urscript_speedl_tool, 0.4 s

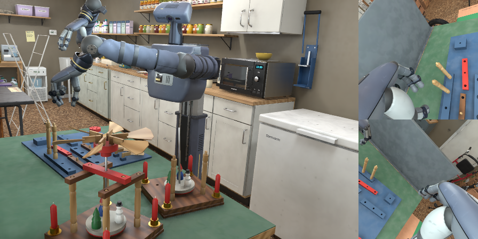R -461 53 1428, 0 100 0, -66 0 -75, 96, tips 15 -12 123, 21 106 124, 4 106 125, -13 107 122, -28 104 102. L -380 225 1060, 0 100 0, 99 0 -13, 32, tips 15 -23 124, 24 -70 125, 7 -70 126, -10 -40 66, -22 -39 60. Base. Camera 466, 1 24 97, 100 -5 0

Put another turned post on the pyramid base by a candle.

speedl(in_tool([0.000, 0.000, 0.000, 0.00, 0.00, 0.00]), a=5) # right
rq_move(0) # right
set_thumb([0.000, 0.000, 0.000]) # right
set_index([0.000, 0.000, 0.000]) # right
set_middle([0.000, 0.000, 0.000]) # right
set_ring([0.000, 0.000, 0.000]) # right
set_little([0.000, 0.000, 0.000]) # right
speedl(in_tool([0.039, -0.130, 0.127, 0.00, 0.01, 0.05]), a=5) # left
rq_move(170) # left
set_thumb([0.000, 0.000, 0.000]) # left
set_index([0.000, 0.000, 0.000]) # left
set_middle([0.000, 0.000, 0.000]) # left
set_ring([0.000, 0.000, 0.000]) # left
set_little([0.000, 0.000, 0.000]) # left
set_base([0.000, 0.000, 0.000])
